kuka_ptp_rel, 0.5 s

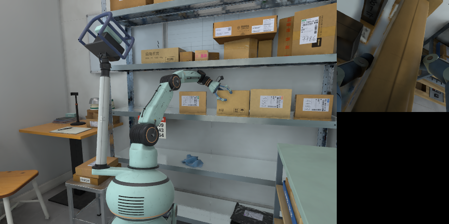R joints 33 27 51 133 -77 -10, 459 -489 1056, -23 -80 -56, -96 28 0, 55, tips 0 -37 151, 30 18 148, -29 18 147. Torso joints 49. Base. Camera -1052 -284 1169, 98 15 -15, 14 -99 -2

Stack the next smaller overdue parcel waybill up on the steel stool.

PTP_REL {A1 -2.87, A2 -1.51, A3 2.47, A4 -6.22, A5 -4.69, A6 3.07}
GRIP(39.9)
